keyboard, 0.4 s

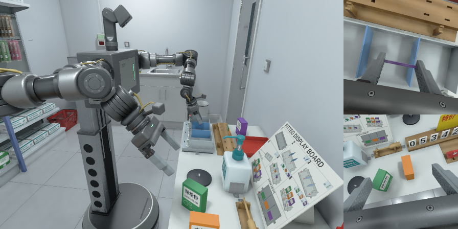R 6 316 453, 69 72 -12, -17 0 -99, 110. L 190 499 1127, 45 89 -6, -12 0 -99, 55. Base. Camera 607, 0 38 93, 100 -1 0

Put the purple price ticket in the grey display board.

L> a75 s56 x6
